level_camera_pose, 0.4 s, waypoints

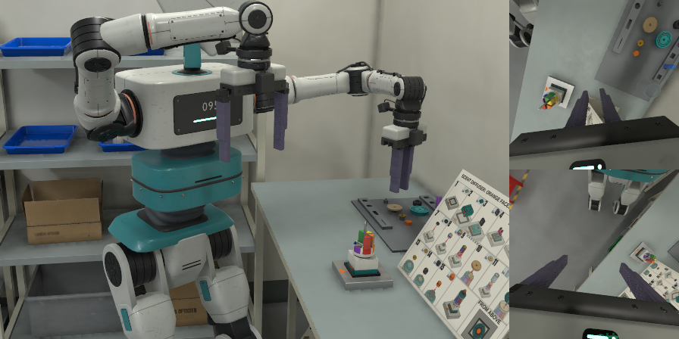R 1 348 1179, 0 100 0, 78 0 62, 128. L 387 540 1504, -1 100 0, 77 1 64, 28. Base. Camera 1514, 0 31 95, 100 -1 0
R500587545500600500578500562128 L597635626499600500577501564028 B500500500

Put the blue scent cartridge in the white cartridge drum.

L617640646499600500545500589028
